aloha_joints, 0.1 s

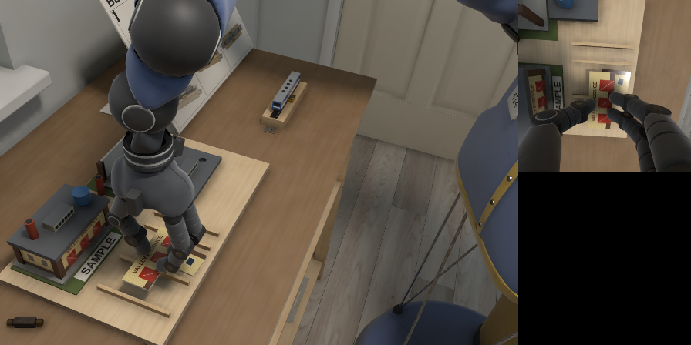R joints 116 1 -109 94 -70 24 21, 700 193 71, 1 -1 -100, -95 31 -1, 20, tips 0 -26 177, 15 17 178, -15 15 179. Torso joints 499. Camera 562 670 667, 0 -74 -67, -100 -6 6
[2.028, 0.019, -1.900, 1.645, -1.225, 0.420, 0.371, 0.13, 0.000, -0.026, 0.177, 0.015, 0.017, 0.178, -0.015, 0.015, 0.179, 0.499]

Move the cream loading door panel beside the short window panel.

[2.024, -0.018, -1.877, 1.643, -1.221, 0.427, 0.407, 0.03, 0.000, -0.016, 0.174, 0.015, 0.014, 0.177, -0.015, 0.006, 0.176, 0.499]
